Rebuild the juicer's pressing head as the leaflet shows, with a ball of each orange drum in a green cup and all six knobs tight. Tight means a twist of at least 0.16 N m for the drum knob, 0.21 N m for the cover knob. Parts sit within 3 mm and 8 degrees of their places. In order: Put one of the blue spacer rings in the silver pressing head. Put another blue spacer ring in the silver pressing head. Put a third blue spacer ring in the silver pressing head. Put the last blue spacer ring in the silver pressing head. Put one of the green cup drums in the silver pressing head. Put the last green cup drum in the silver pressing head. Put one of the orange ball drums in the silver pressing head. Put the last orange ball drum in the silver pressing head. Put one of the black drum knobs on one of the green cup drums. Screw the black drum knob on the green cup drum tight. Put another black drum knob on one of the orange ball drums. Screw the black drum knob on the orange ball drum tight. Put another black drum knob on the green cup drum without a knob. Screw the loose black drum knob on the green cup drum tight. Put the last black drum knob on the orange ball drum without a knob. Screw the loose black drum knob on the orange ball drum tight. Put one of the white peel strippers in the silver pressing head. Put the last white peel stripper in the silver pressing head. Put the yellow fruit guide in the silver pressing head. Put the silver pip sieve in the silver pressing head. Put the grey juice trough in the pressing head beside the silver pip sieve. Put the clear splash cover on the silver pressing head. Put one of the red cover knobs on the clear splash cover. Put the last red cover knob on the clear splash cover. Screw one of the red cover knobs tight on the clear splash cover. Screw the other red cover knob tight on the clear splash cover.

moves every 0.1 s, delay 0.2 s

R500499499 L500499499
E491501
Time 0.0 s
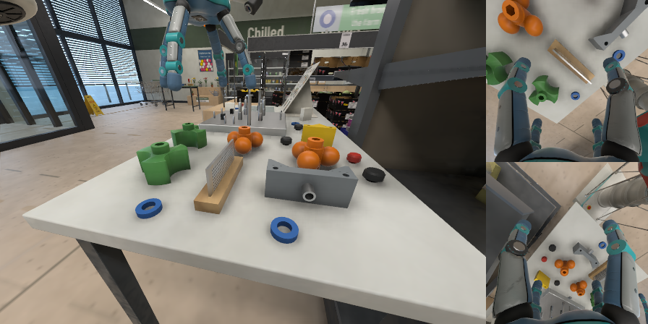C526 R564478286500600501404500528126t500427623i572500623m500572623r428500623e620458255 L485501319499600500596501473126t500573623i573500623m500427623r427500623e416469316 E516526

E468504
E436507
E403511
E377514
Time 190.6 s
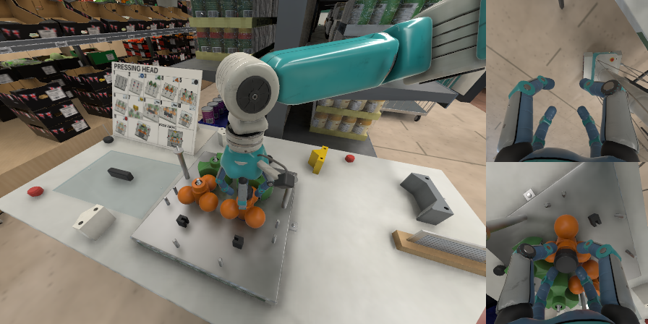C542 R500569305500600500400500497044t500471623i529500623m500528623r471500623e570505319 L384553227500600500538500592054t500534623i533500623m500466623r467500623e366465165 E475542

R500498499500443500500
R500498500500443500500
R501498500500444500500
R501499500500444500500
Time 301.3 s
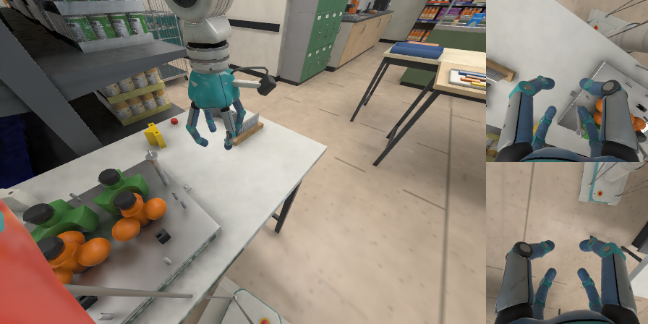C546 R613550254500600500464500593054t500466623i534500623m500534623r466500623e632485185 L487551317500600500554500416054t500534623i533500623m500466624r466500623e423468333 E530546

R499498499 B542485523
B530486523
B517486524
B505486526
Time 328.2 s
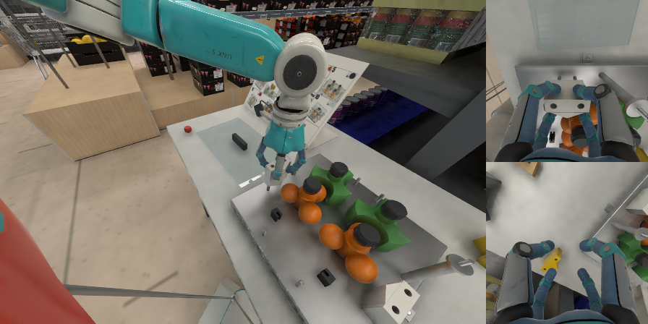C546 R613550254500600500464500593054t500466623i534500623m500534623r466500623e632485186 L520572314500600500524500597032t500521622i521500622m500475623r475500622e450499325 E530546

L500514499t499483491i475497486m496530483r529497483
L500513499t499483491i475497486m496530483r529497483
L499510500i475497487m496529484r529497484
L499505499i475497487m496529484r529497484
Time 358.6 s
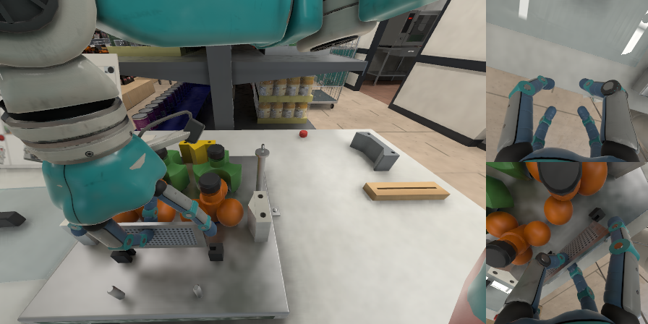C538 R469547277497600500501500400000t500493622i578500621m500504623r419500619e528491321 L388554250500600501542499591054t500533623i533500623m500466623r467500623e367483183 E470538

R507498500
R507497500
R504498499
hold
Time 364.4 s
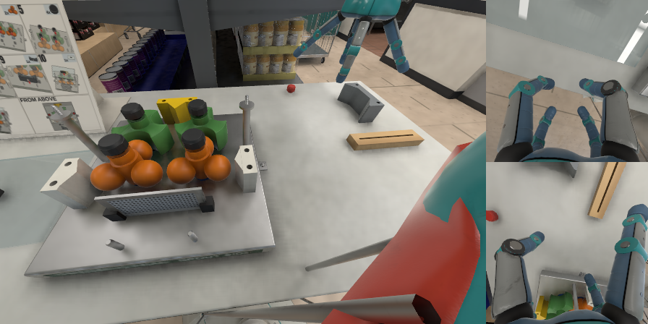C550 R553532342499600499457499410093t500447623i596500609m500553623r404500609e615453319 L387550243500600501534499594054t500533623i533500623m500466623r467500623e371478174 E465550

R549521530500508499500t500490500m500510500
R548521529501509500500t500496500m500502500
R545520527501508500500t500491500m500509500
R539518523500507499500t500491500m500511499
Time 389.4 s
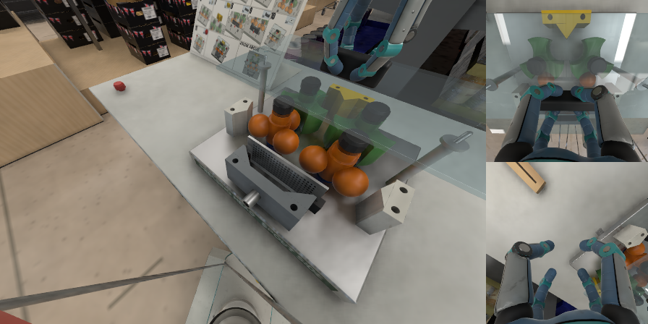C554 R596521270500600500427500568054t500466623i534500623m500534623r466500623e642455216 L536526308499600500600501502022t500517622i518500622m500482622r482500622e464474310 E515554

L500504499i476502485m498526483r526501484
L500504499i476502485m498526483r526501484
Li476502485m498526483r526502484
Li476502485m498526483r526502484
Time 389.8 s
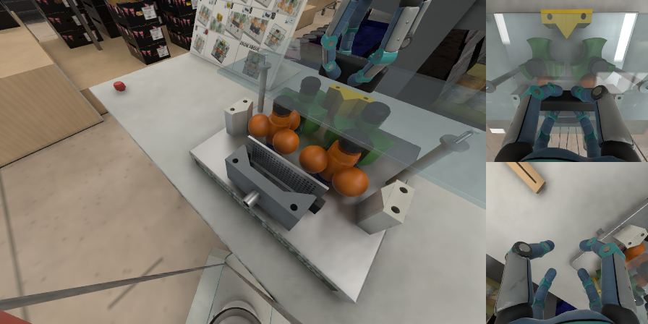C554 R596521270500600500427500568054t500466623i534500623m500534623r466500623e642455216 L536528308499600500600501502022t500517622i518500622m500482622r482500622e464475310 E515554

Li476502485m498526483r526502484
Li476502485m498526483r526502484
L500498499i476502485m498526483r526502484
L500500499i476502485m498526483r526502484
L501503499i476502485m498526483r526502484
L501504499i476502485m497526483r526502484
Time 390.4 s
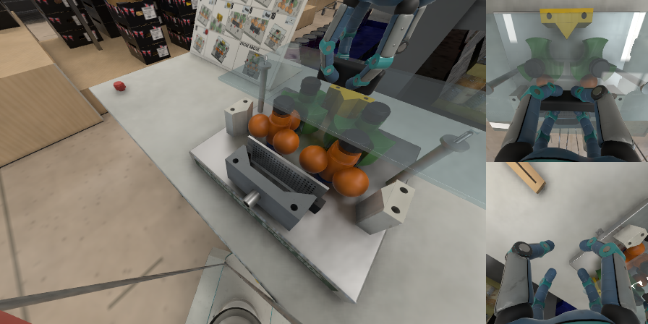C554 R596521270500600500427500568054t500466623i534500623m500534623r466500623e642455216 L536529308499600500600501502022t500517622i518500622m500482622r482500622e464475310 E515554

L500503499i476502485m497526483r525502484
Li476502485m497526483r526502484
Li476502485m497526483r526502484
Li476502485m497526483r525502484
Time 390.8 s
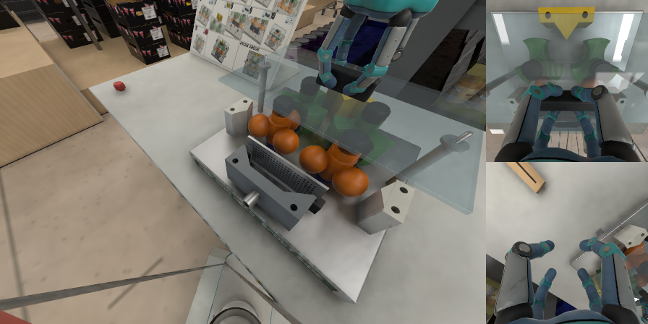C554 R596521270500600500427500568054t500466623i534500623m500534623r466500623e642455216 L536531309499600500600501502022t500517622i518500622m500482622r482500622e465476309 E515554

Li476502485m497526483r525502484
Li476502485m497526483r526502484 E498500
Li476502485m497526483r526502484 E484496
Li476502485m497526483r526502484 E457488
Li476502485m497526483r526502484 E423479
Li476502485m497526483r526502484 E391471
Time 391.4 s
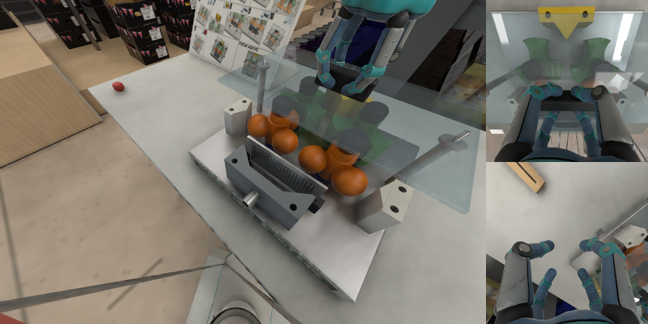C554 R596521272500600500426500567054t500466623i534500623m500534623r466500623e642455218 L535531309499600500600501504022t500517623i518500622m500482622r482500622e463477309 E514554

Li476502485m497526483r526502484 E369465
Li476502485m497526483r526502484 E358462
Li476502485m497526483r526502484 E362463
Li476502485m497526483r526502484 E379468
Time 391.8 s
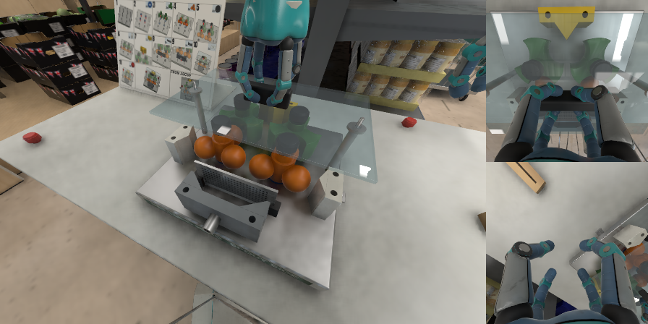C548 R573523304500600500406500534054t500466623i534500623m500534623r466500623e636457272 L502533315499600500591501542022t500517623i518500622m500482622r482500622e436479287 E491548

Li476502485m497526483r526502484 E408476
Li476502485m497526483r526502484 E444485
Li476502485m497526483r526502484
L501498499i476502486m497526483r526502484
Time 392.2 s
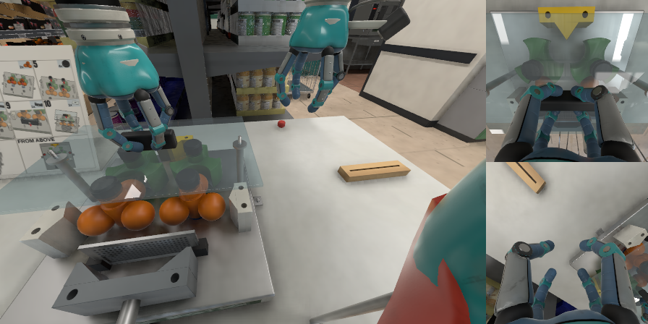C539 R524526329500600500402500480054t500466623i534500623m500534623r466500623e595460335 L458536303499600499556501583022t500517623i518500622m500482622r482500622e416482245 E460539

Li476502486m497526483r526502484
Li476502486m497526483r526502484
Li476502486m497526483r526502484
Li476502486m497526483r526502484
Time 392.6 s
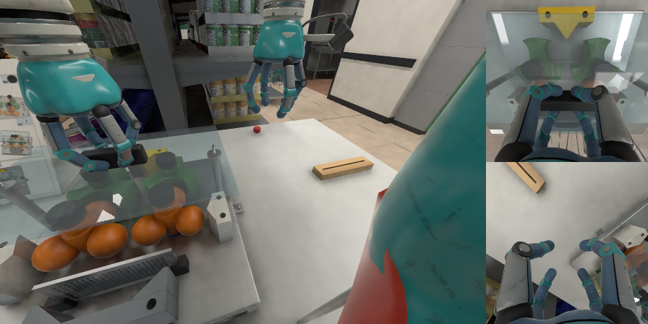C538 R514526331500600500404500471054t500466623i534500623m500534623r466500623e584461343 L451537298499600499548501588022t500517623i518500622m500482622r482500622e415482236 E455538

R501498500 L501499499t500487493i482502490m498520488r520502489
R501498504500499500500 L501498499t500495498i493501497m499507497r507501497
R501500510500498500500 L501497499t500501500i501500500m500499500r499500500
R500508521500497500500 Lt500502500i502500500m500498500r498500500
R500516532501495500500 L501496499t500503500i503500500m500497500r497500500
R501523541501493500500 L501490499t500503500i503500500m500497500r497500500
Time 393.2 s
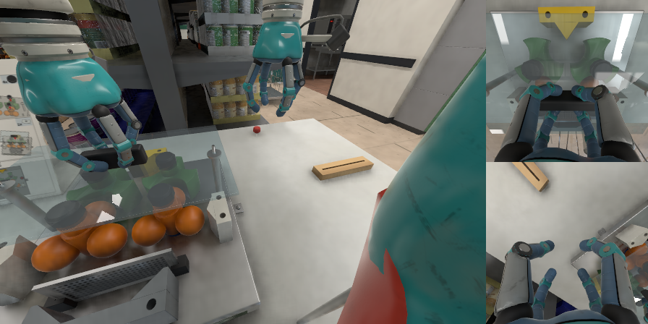C538 R514527334500600500405500469054t500466623i534500623m500534623r466500623e585461343 L451537298499600499548501588026t500519623i520500623m500480623r480500623e415482236 E455538

R501528546500493500500t500503500i497500500m500497500r503500500 L500483499e500496501
R501530548500493501500t500504500i493500499m500493499r507500499 L499478498r499500500
R501530549501492500500t500502500i497500500m500498500r503500500 L498477495
R500528550501492500500t500505499i491500498m500492498r508500498 L492479485500499500500t500501500
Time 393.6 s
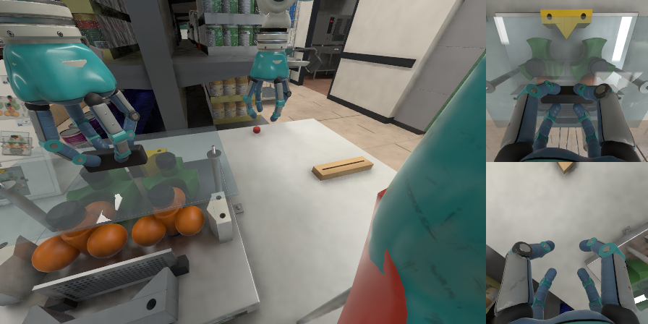C538 R514539352500600499408500460051t500468623i533500623m500532623r467500623e584466344 L451533298499600499548501588032t500523623i523500623m500477623r477500623e414481236 E455538

R498526551501492500500t500500501i501500501m500501501r499500501 L486483473500498500500t500503500i503500500m500497500r497500500
R497524552501492500500e475517506 L478488461500497500500t500504500
R497523551501492501500t500498501i504500501 L473491452500497500500i503500500m500497500
R497520546501493501500r498500500 L471494448500496500500
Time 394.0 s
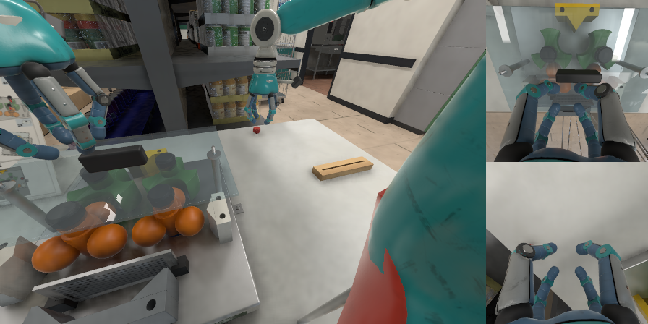C538 R514551374501600499413500450044t500471623i528500623m500528622r472500623e577474346 L447525290499600500547501588035t500524623i524500623m500476623r476500623e408479232 E455538

R497519539501494500500 L470496446500496500500t500503500i504500500m500497500r496500500e464491454
R497514527501495500500 L469499446499496500500e466488449
R498509514 L469501446499496500500e471495445
R499503506 L468503446499496500500
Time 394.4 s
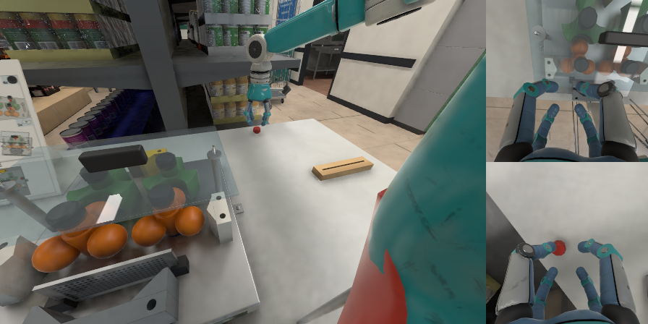C538 R513561393501600499419500442047t500469623i531500623m500530623r470500623e565482347 L434523268499600500542500591042t500528623i527500623m500473623r473500623e392478214 E455538

L467503447500497500500t500503500i503500500m500497500r497500500
R500498499501499500500 L467503448500497500500
L467501448500496500500t500504500i504500500m500495500r496500500
L467500448500496500500
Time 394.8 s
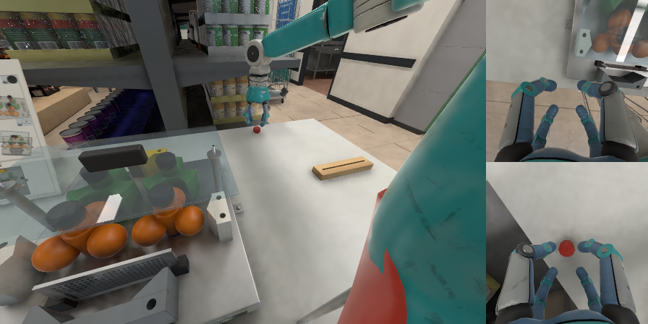C538 R513563396500600500420500440048t500469623i531500623m500530623r469500623e561485347 L420525245499600500537500593047t500530623i530500623m500470623r470500623e381476189 E455538

L466500448499496500500
L469500452499497500500
L473501459500497500500
L481503471
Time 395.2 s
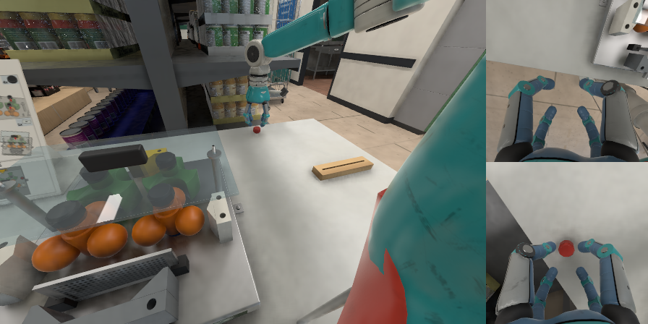C538 R513563396501600500420501440048t500469623i531500623m500530623r469500623e561485348 L406526223500600500531500595054t500533623i533500623m500467623r467500623e380471159 E455538

L489503483500499500500
L495502493
hold
hold
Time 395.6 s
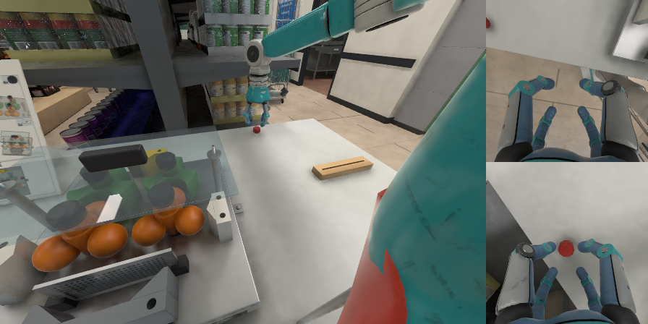C538 R513563396501600500420501440048t500469623i531500623m500530623r469500623e561485348 L399528212500600500529500596054t500533623i533500623m500466623r467500623e385466142 E455538

hold
R502502500
R503507500500500501500
R502513500
R501516500
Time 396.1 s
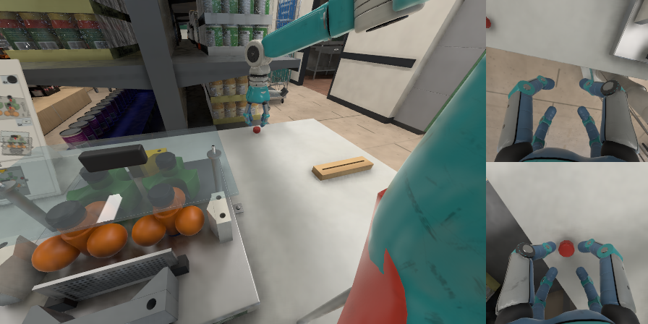C538 R513563396501600500420501440048t500469623i531500623m500530623r469500623e561485347 L398528212500600500529500596054t500533623i533500623m500466623r467500623e385466141 E455538

R501514500
R501509499
hold
hold
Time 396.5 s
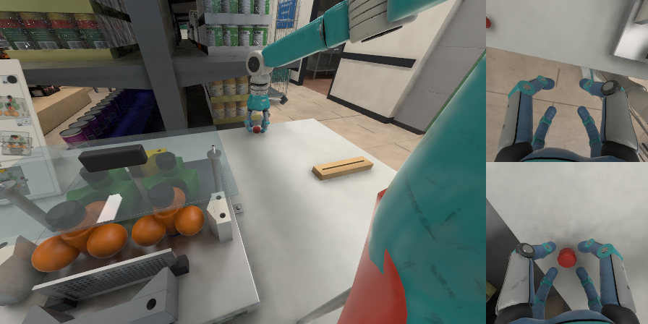C538 R513570396500600500420500440048t500469623i531500623m500530623r469500623e559489347 L398528212500600500529500596054t500533623i533500623m500466623r467500623e385466141 E455538

R500498500t500505500i495500500m500495500r504500500
Rt500512500i487500500m500488500r512500500
Rt500512500m500487500
Rt500512500i487500500m500488500r512500500
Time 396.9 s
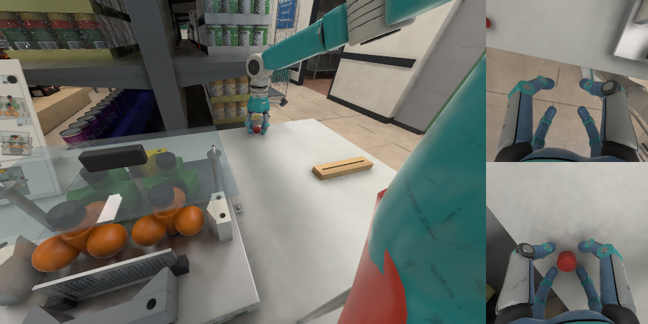C538 R513571396500600500420500440046t500470623i530500623m500529623r470500623e559490346 L398528212500600500529500596054t500533623i533500623m500466623r467500623e385466142 E455538

Rt500504499i495500498m500495498r505500499
Rt500509495i487500493m500486493r512500494
Rt500515491i478500487m500477486r521500488
Rt500517490i476500485m500475485r523500486
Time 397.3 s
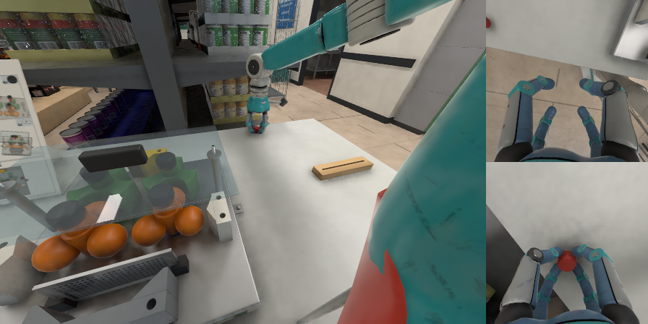C538 R513571396500600500420500440025t500481624i519500624m500520625r480500624e559490346 L398528212500600500529500596054t500533623i533500623m500466623r467500623e385466142 E455538

R501497499
R501493499
R501488500i477500487
R500485500
